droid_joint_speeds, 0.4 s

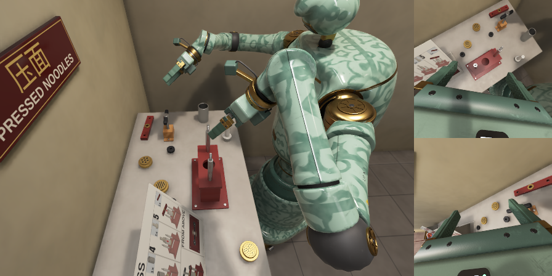R joints 85 40 -65 112 71 -69 -80, 607 -69 310, 69 51 -52, 13 -79 -60, 110. L joints 87 69 -31 136 -119 122 -14, 388 249 378, 44 -30 -85, -62 -78 -5, 110. Torso joints 267. Base. Camera 428 655 734, 2 -70 -71, -100 -4 0

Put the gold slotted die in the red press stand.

[0.28, -0.09, -0.38, -0.17, 0.65, -0.86, -0.18, 0.00, -0.02, 0.00, 0.00, 0.00, 0.00, -0.01, 0.00, 0.00, 0.003, 0.000, 0.000, 0.000]
